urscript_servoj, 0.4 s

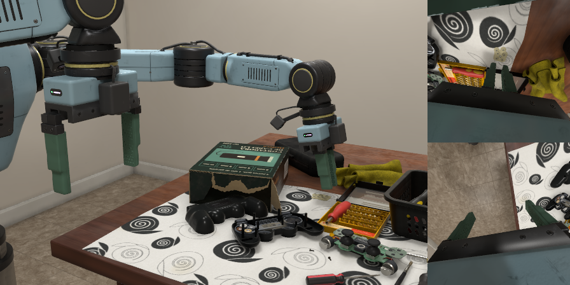R joints 106 21 -90 83 -76 98 -117, 480 -79 171, 0 0 -100, 0 100 0, 110. L joints 89 39 -90 50 89 -76 7, 635 385 38, 23 -3 -97, 8 100 -1, 14. Torso joints 111. Camera 904 -483 364, -51 82 -27, 85 53 0
servoj([1.8451, 0.3683, -1.5674, 1.4473, -1.3274, 1.7020, -2.0445]) # right
rq_move(0) # right
servoj([1.5533, 0.6837, -1.5670, 0.8795, 1.5450, -1.3207, 0.1184]) # left
rq_move(223) # left
set_torso([0.111])

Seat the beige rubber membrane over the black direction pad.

servoj([1.5482, 0.6939, -1.5678, 0.9003, 1.5418, -1.3153, 0.1290]) # left
rq_move(174) # left
